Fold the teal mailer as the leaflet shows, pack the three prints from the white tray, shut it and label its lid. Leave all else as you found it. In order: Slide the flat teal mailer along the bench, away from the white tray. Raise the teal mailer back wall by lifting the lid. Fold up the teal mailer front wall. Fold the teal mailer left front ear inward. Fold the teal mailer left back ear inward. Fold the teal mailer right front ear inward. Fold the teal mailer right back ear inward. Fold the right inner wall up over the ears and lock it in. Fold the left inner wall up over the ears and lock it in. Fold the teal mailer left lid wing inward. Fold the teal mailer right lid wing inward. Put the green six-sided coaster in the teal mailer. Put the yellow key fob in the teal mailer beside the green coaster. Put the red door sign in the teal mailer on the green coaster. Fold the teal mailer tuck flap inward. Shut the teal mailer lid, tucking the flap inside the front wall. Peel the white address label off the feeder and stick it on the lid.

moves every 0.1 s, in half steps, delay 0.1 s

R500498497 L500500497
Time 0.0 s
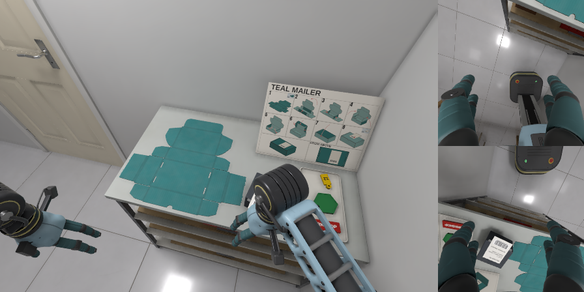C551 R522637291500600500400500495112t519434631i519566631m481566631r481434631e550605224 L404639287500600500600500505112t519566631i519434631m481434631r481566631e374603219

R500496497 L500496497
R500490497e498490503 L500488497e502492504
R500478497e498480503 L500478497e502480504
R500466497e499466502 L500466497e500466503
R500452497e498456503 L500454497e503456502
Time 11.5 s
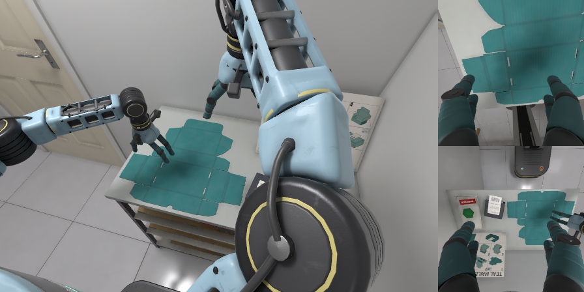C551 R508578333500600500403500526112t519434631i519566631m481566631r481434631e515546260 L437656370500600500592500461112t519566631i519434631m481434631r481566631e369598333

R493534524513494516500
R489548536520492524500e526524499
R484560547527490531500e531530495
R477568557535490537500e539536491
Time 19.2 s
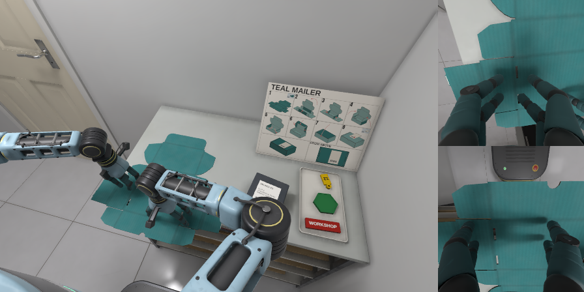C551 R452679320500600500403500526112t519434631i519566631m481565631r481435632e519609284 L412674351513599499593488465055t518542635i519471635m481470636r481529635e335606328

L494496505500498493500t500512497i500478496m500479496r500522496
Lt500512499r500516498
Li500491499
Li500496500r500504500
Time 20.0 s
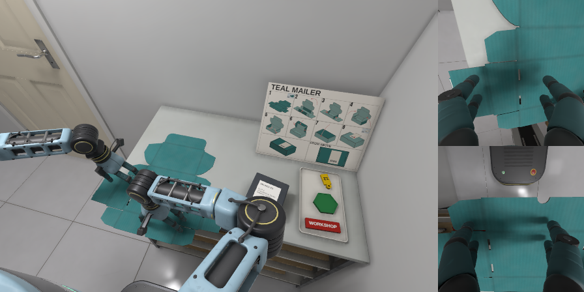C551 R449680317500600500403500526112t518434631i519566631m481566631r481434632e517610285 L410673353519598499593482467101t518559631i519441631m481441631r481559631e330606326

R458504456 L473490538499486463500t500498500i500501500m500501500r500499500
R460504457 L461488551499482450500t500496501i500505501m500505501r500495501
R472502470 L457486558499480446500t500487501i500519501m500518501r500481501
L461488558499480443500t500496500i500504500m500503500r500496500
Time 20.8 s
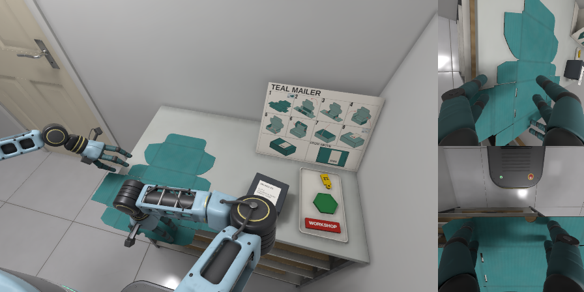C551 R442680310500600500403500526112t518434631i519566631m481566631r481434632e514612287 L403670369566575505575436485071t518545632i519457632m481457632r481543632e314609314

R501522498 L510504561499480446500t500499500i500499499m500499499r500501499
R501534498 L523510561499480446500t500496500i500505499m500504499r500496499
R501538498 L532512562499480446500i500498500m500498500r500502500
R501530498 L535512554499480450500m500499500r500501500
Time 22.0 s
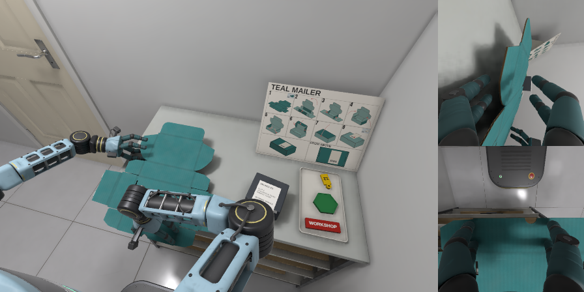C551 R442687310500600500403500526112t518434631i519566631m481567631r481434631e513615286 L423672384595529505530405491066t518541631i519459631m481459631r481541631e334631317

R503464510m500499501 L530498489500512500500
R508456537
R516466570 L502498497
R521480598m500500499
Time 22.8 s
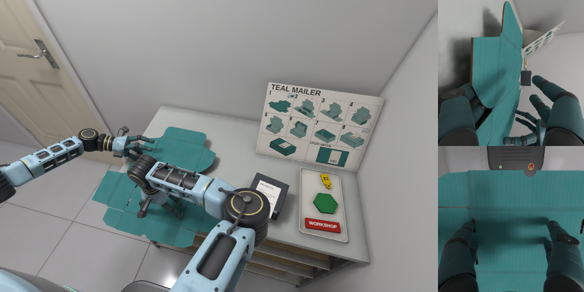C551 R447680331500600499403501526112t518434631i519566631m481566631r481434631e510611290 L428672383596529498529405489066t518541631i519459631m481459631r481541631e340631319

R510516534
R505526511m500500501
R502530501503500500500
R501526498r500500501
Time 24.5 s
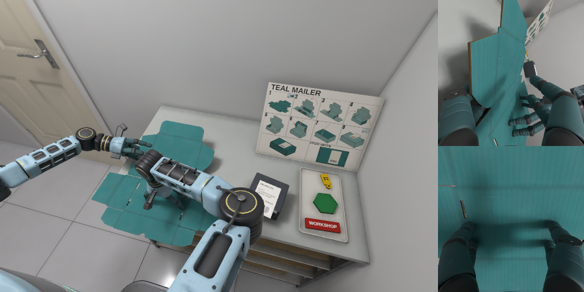C551 R448684337500600502404500527112t518433631i519566631m481567631r481434631e508612291 L427669378595531494525412459059t518537631i519462631m481459631r481536631e337631318

R499510492511502495500t501503501 L491484474546522498500t500498500i500501500m500504500r500498500
R500510493513502495500t501504501i500499501m500498501r500502501 L489482470553526498500t500490499i500516498m500515498r500485498
R501510491522502493500 L487480466558530497500t500482497i500529494m500527495r500472494
R500510490531502490500 L487480464558532497500t500475493i500542487m500539488r500462486
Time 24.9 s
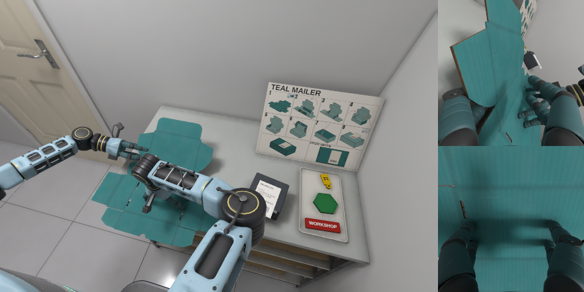C551 R448683337502600509403500526112t518433630i519567630m481567631r481434631e509612291 L426666375594532490517427434051t518531630i519464631m481465631r481530630e334631317

R498508489544502487500t501504502 L485480462557532496500t500505502i500496501m500495501r500507502e477492494
R498508489549502486500i500497502m500498501 L483484461552530495500t500511503i500486504m500489503r500518505
R498510489553504484500m500501500r500499500 L482486463551528497500i500476506m500481504
R498510489553502484500i500496502e494510501 L483488461550526499500i500486502m500490502
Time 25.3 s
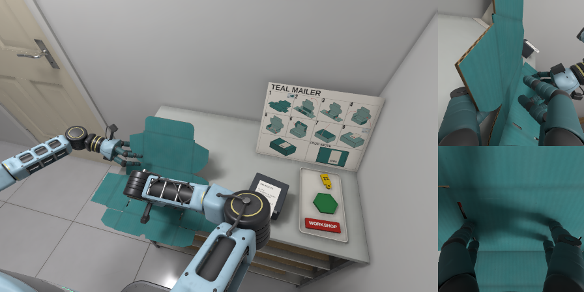C551 R448682336509595532403500526112t518434631i519568630m481565632r481435631e511611289 L423664368593534485503452412041t518529631i519471631m481471631r481524630e330631315

R498512489552502485500i500495502 L485488460550526499500
R500512490549502486500t502504502 L484490457549526500500i500499500m500501500
R500514490544502487500i500494502 L485494455547526499500i500503500m500504499
R500514493541500487500i500494502 L485498455547524499500i500506500m500505499
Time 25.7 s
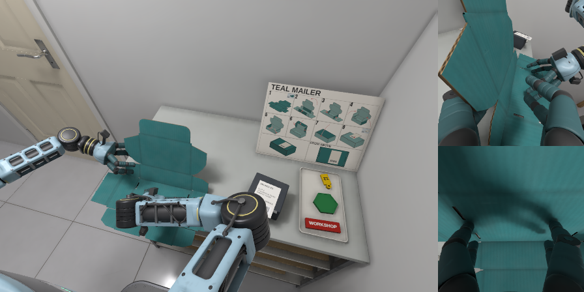C551 R447681334516581557404500527112t518433631i519568630m481566631r481434631e511612289 L420662362591538482489479403055t518531631i519460632m481465632r481530631e325630312

R500514493538500488500i500493503 L485500455546524498500i500508500m500506499
R500514493534500490500i500493503 L484504457545522495500i500509500m500506499
R502514494529500491500i500492503 L484508457545520492500i500509500m500506499
R502514497523500492500t503505502 L486514458544516490500i500508499m500506499
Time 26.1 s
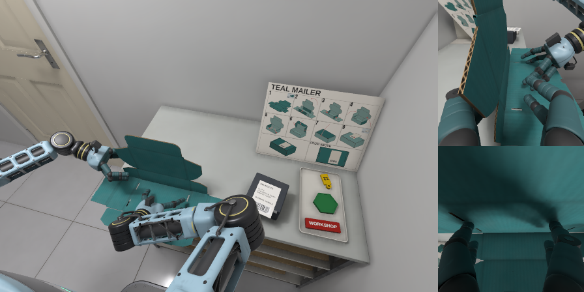C551 R447680333520566573404499527112t518433631i519568630m481567631r481434631e508616290 L417662354589542481476505403049t518531631i519465632m481467631r481531631e319629309

R502514497519500494500t503506502i500491503 L486516458545516488500i500507499e467498467
R503514500513500495500 L486520458545516488500
R503514500510500497500i500490503 L486524461545516488500i500505499
L487528464545516488500
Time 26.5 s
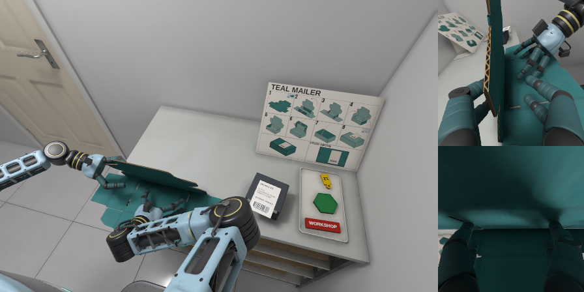C551 R447680333522557579404499527112t518433631i519568630m481567631r481434631e505619290 L414665348590540483469532410045t518531631i519470631m481470631r481531631e314629303

Rt503507502i500489504 L485530465547514489500
L487534466547514489500i500503499
L489536470549514490500
Rt504508503i500488504 L490538473549518490500i500502499
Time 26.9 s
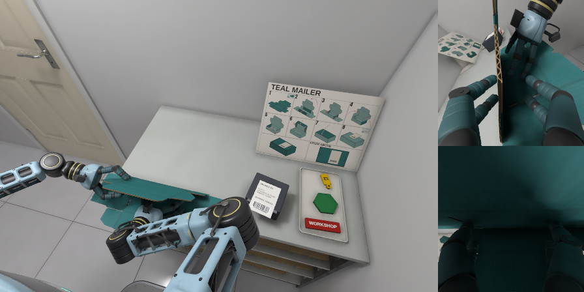C551 R447680333522556580404499527112t518433630i519568630m481567631r481434631e505619290 L412670342591538487465556425043t518531631i519471631m481471631r481531631e311630297

L491536479545516492500m500501500
Ri500487505 L493526485528512495500i500501500
L497514493514506498500
Rt504509503i500486505 Lm500501500
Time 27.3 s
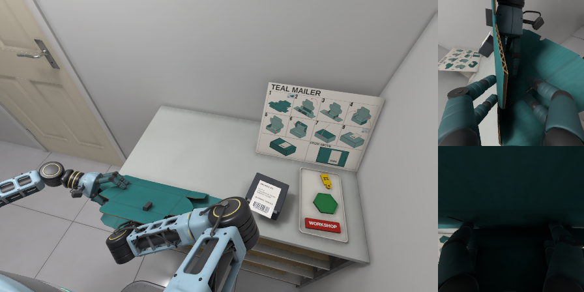C551 R447680333522556580404500527112t518433631i519568630m481567631r481434631e505619290 L411675339592537488463573443045t518531631i519470631m481470631r481531631e310632293

hold
Ri500485505
hold
Rt504510503
Ri500484505
hold
Ri500483505 Lm500503500
Rt503511504 Li500504500
Ri500482505
Li500505500
Ri500482505 Li500505499
hold
Rt504512504i500482505 Li500505499
Ri500481505
L503500500i500505499
L507486507480494503500m500504499
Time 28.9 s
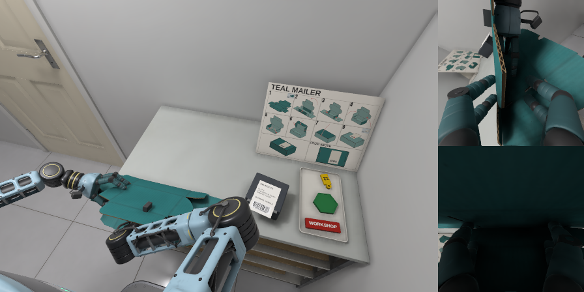C551 R447680333522556580404500527112t519433631i519567630m481567631r481434631e505619290 L410675339592537488463574444046t518531631i519469631m481469631r481531631e310633292

Rt503512504 L512466521457484509500i500506499
R505514503493502500500t503513504i500481506 L516454533440480512500i500505499e507478539
R505514506485502504500e504492501 L518456540439480513500m500501500
R507516507474502506500i500480506e514482500 L518462540444482514500i500501500m500499501
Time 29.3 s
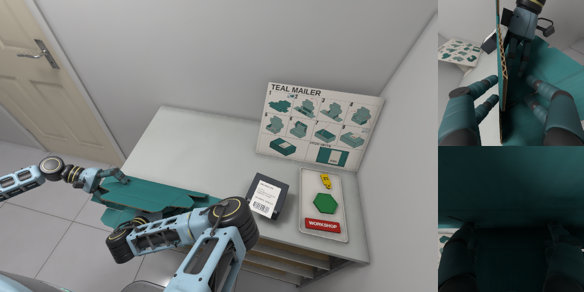C551 R447680333522557579404500527112t519434631i519567631m481567631r481434631e505619290 L412670342591538486465558426042t518531631i519473630m481472630r481531631e310631295

R507516510464500509500 L518468540446484513500m500498500
R507516510459500510500t503511503 L521470554446484513500i500499500m500498500
R507518510456502513500 L527474576444484514500
R507520510452502513500 L533490592454484509500i500499501
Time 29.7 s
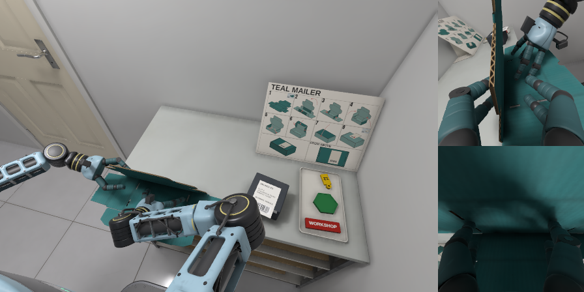C551 R447680334519572566404500527112t519435632i519567631m481567631r481434631e508615290 L415665349590540482469529409042t518531631i519472630m481470631r481531631e314629303

R507520510445502515500t503510503 L533510599471488496500i500498501
R507522510441500517500t503509502 L503520586487492491500
R506522509438502518500i500479506 L457518565i500498500
R507514507444502517500t503508502 L418510540502496501500
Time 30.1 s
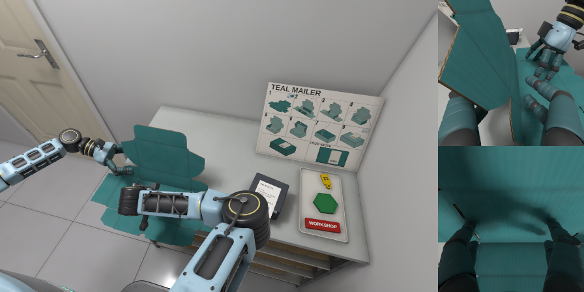C551 R448681336512591541404501527112t519436632i519567631m481567631r481434631e511612290 L418665365591536481475513404044t518531631i519471631m481470631r481531631e326632311

R507500505450502516500t502508502i500481504m500497500r500502500e493490507 L398504519503496510500e456474489
R513492502459502513500t500505501i500488503m500493502r500506502 L407500486506496529500
R526486501469502510500t499509502i500485504m500484504r500516504 L428498449511498550500i500499500m500499500
R539488501478500507500t498516502i500475502m500470504r500531504 L452498415515496569500
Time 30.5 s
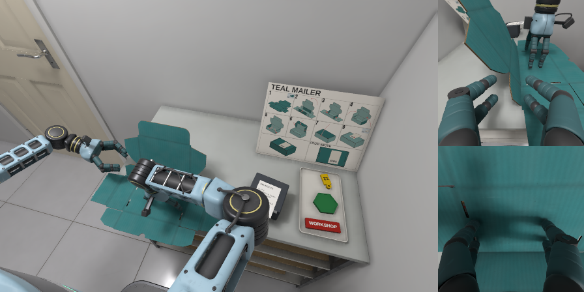C551 R449682336504599513404500527098t520442633i519556634m481562632r481437632e511610290 L403667367588544483476512404045t518531631i519469631m481470631r481531631e321629310

R547490499485500504500t499521502i500469501m500464502r500536502 L470498393517496580500t500501500r500501500
R550496499490500503500t499492497i500513496m500510496r500490496 L493504382522492579500
R552498500492500501500t500487496i500520495m500518495r500481495 L512512379527490573500i500499500m500499500
R546500501493500503500 L536522376534488563500r500501500
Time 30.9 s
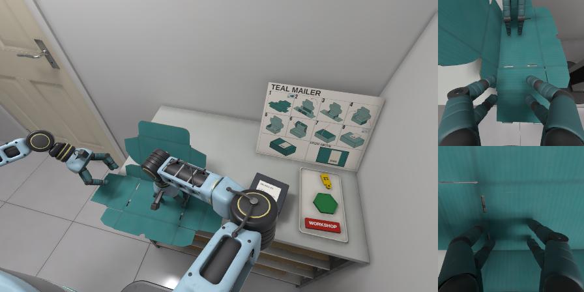C551 R456680336501600504404500527076t519451634i519543635m481543635r481457635e514609288 L397668351562578492474511404046t518531631i519469631m481469631r481531631e308616304

R540500502493500503500r500491497 L553526373539488555500t500501500m500499500r500501500
R527506500 L566528373543486550500i500499500
R516516499 L570528373545486547500m500499500r500501500
R507526497 L568534384549484542500i500499500
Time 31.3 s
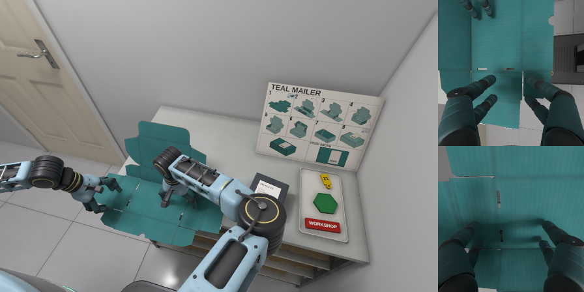C551 R462681337500600500404500527099t519442631i519558631m481558631r481442631e517609286 L405674330533594514474523406048t518532631i519468631m481468631r481532631e310618306

R501530498 L561544394555484534500
R500522497 L543554418558486519500e615592503
R500514497 L528562444557492503500
L514552470543498494500
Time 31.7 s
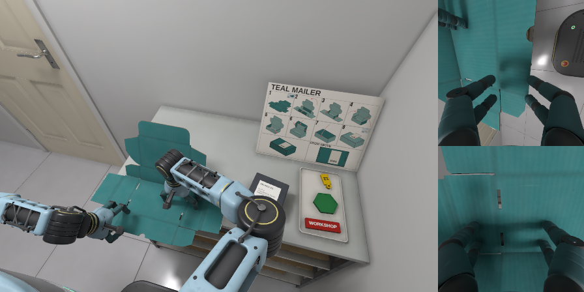C551 R463683337500600501404500527100t519442631i519558631m481558631r481441631e517610286 L413681315514589544476546414048t518532631i519468631m481468631r481532631e331636311

R500514497 L505534486526500494500
Rt500500501
Rr500501501
hold
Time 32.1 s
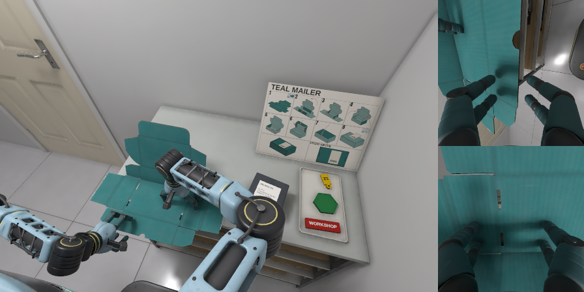C551 R463683337500600501404500527100t519442631i519558631m481557631r481441631e517610286 L414686312516581557478559422048t518532631i519468631m481468631r481532631e335641309

Rm500501501r500502501
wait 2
Rr500502500 L502500501
Ri500500501m500502500 L503502502
hold
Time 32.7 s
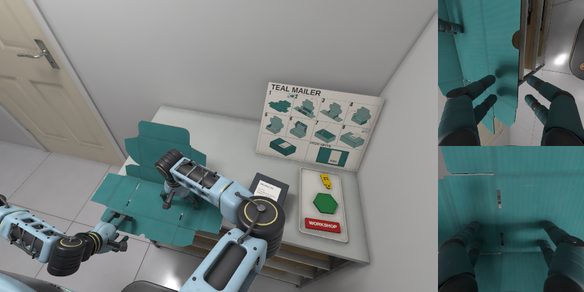C551 R463683337500600501404500527100t519442631i519558631m481558632r481442631e517610286 L414686312516581557478559422048t518532631i519468631m481468631r481532631e335641309

L502500501
hold
Rm500502499
hold
L500500503
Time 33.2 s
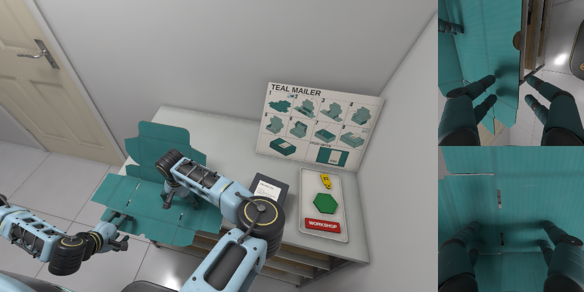C551 R463683337500600501404500527100t519442631i519558632m481558632r481442631e517610286 L415686313516581557478559422048t518532631i519468631m481468631r481532631e335641309

Ri500500499 L502500514
L507498525
L508498533499498502500
Rr500502501 L510494531497498500500
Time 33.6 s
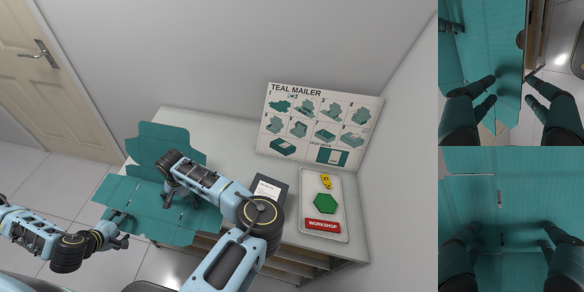C551 R463683337500600500404500527100t519442631i519558631m481559631r481442631e516610286 L415686314516581557478559422048t518532631i519468631m481468631r481532631e335640309

L505484521493498503500
L503472510489500502500
L502462504485500504500
Ri500500501 L503460507479500505500e505482521
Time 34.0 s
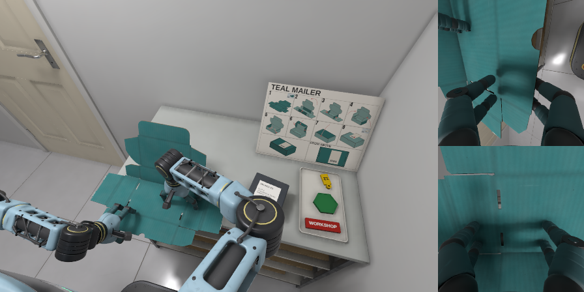C551 R463683337500600500404500527100t519442631i519558631m481559631r481442631e516610286 L416684318515583554478556420049t518533631i519468631m481468631r481533631e335639311

L505460511478500507500
L506460516478500507500
Rm500500501r500503501 L506462519477500505500t500498500
L507464525477500505500r500497499
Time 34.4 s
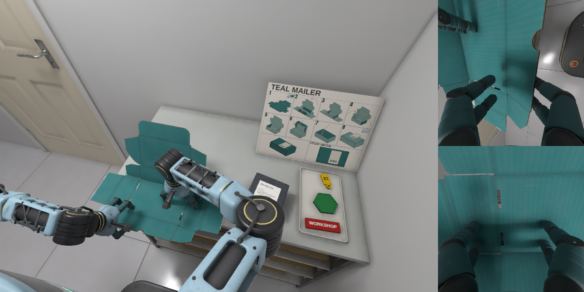C551 R463683337500600500404500527100t519442631i519558631m481559631r481442631e516610286 L416679320512589545477546414050t518534631i519468631m481468631r481535631e336637314

Rt499501499 L508470527477500505500
Rr500503500 L508474530478500507500
L510478531478500507500t501497500
L510480534478500507500r500496499
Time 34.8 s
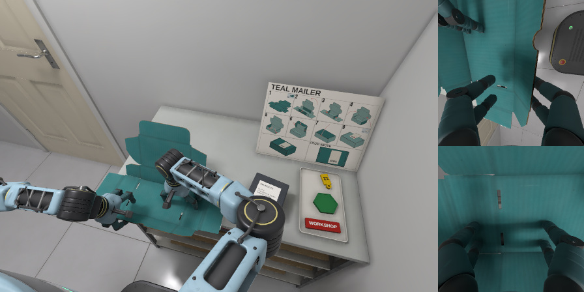C551 R463683337500600501404500528100t518442630i519559631m481559631r481442631e517610286 L417674323509594533475534409050t518534631i519468631m481468631r481534631e338634316

Rt500500501m500499500 L512484538477500505500t500498500r500498500
Ri500499500 L512488538477500505500t500496500i500505500m500505500r500494500
L512492538479500505500t500492499i500511499m500511499r500489499
Rm500499500 L512496538482500504500t500488498i500516497m500516497r500483497
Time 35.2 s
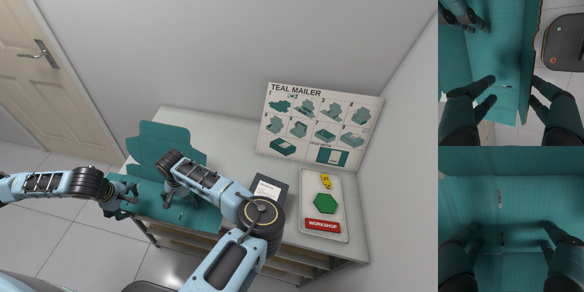C551 R463683337500600501404500528100t518442631i519559631m481559631r481442631e517610286 L419672329506598520474521406051t519535631i519468631m481468631r481535631e341632319

Ri500499501m500499500 L513500541485500504500t500491498i500511498m500510498r500487498
Rt500500501r500502502 L511506540485498504500t500492499m500506499r500489498
Ri500498501m500498500 L511510540485498504500i500501501m500501501r500494500
L511516537485500504500t500497500i500499501m500499501r500496500
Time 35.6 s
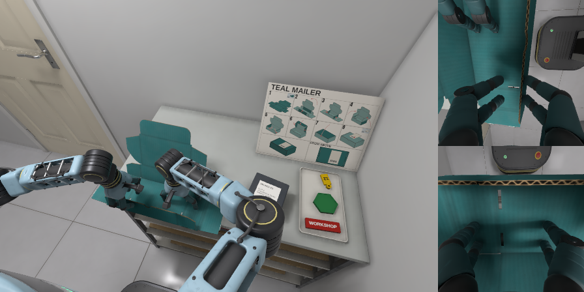C551 R463683337500600500404500528100t518442631i519559631m481559631r481442631e516610286 L421671335503599510473511404029t519527630i519481629m481481629r481526630e345631321

Ri500498500r500502501 L511520537485500504500i500498501m500498501r500498500
L508522533488500504500t500499500i500497501m500497501
Ri500497501m500497501 L505516523m500497501r500498500
Rt500504501i500491502m500491502r500508502 L504510512i500497501m500497501r500498500
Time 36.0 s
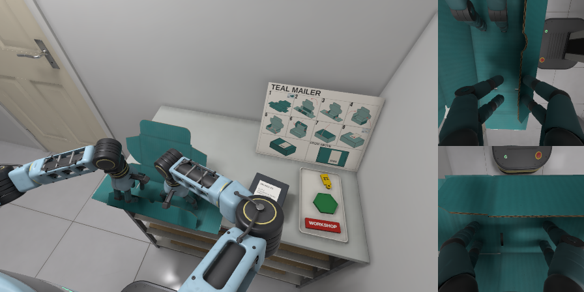C551 R462683337501600500404500528100t518442632i519558631m481558631r481442632e516610286 L422674340501600501474501404030t519526631i519480630m481480630r481526631e349631322

Rt500508501i500486503m500486503r500513502 Lt500499500
Li500498500r500498499
Ri500487502m500488502r500512502 Lm500499500
Rt500505501i500491501m500492501r500508501 Lm500499500
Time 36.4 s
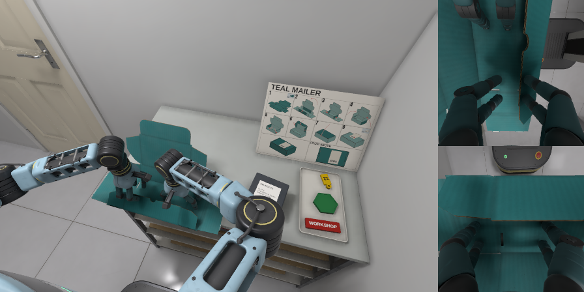C551 R462683337500600501404500527096t518444632i519556632m481555632r481444632e516610286 L423675341501600499474500404034t519528631i519478631m481478631r481528631e350631322

Rt500502501i500495501m500496501r500505501
Rt500501500i500498500m500498500r500503500 Lm500499500
Ri500499500m500500501r500502500
Rt501500500i500500501m500501500r500501500
Rt500499500i500501500 Li500499500
Rm500502500r500499500
Ri500501500
hold
Ri500501500
hold
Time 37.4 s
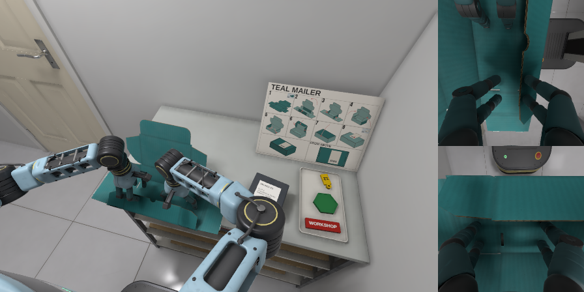C551 R463683337500600501404500527094t518444631i519555632m481554632r481444631e517610286 L423675341501600500473500404036t519528631i519476631m481476631r481528631e349631322

Rt500498500
Ri500502500m500503500
L499496492504500501500
L493486478511500498500
Rr500499500 L488480462518500496500e472498495
L486480451523500495500e464500492
L485486445523500495500e465502490
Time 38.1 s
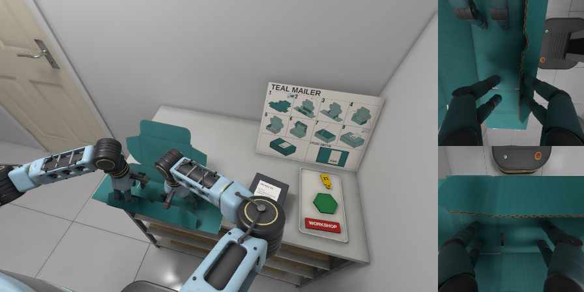C551 R463683337500600501404500527096t518444632i519556632m481554632r481444631e517610286 L422673339502600504473504404035t519528631i519476631m481476631r481527631e347631322

L485494445523498495500
L487480456518500496500
L489452475511504498500e487482508
L475440490507526497500e464454516
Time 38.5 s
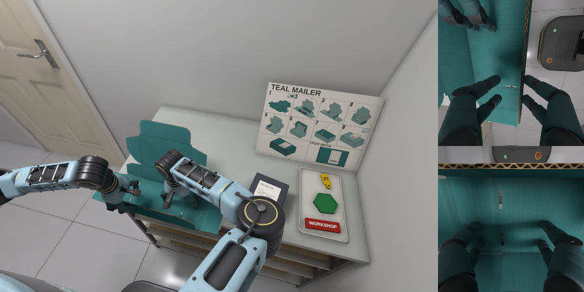C551 R463683337500600501404500527096t518444632i519556632m481554632r481444631e517610286 L419670331505598517474518405034t519527631i519476631m481476631r481526630e342631320

L455446498503552495500t500503500i500496500m500496500r500504500e425440506
L432468499505576493500t500506500i500491500m500491500r500507500
L422484499503590492500t500506500
L417498500503596492500
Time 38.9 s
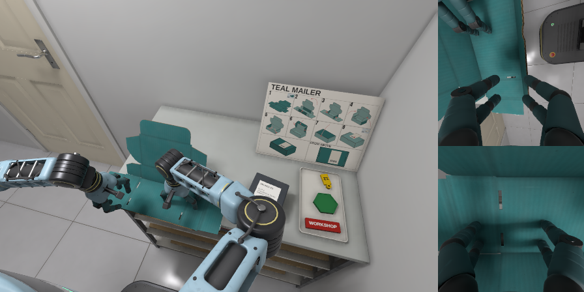C551 R463683337500600501404500527096t518444632i519556632m481554632r481444631e517610286 L414662329512597519454523414040t519529631i519473631m481473631r481529630e332623321

L414504500503600492500
L414516503506600492500
L418528505506596492500
L420548509506594492500
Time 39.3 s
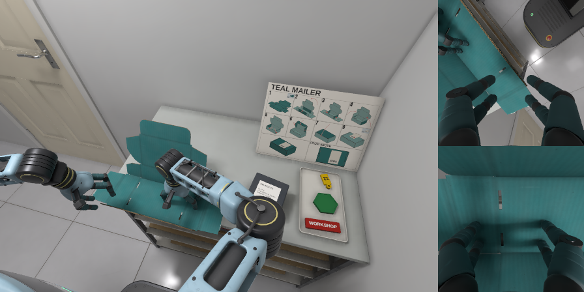C551 R462683337500600501404499527096t518444632i519556632m481554632r481443631e517610286 L400662329525596510417527452049t519533631i519467631m481468631r481533630e311614310

L420566512506594492500
L425574513505588493500
L434570510505578493500
L453550508503556495500
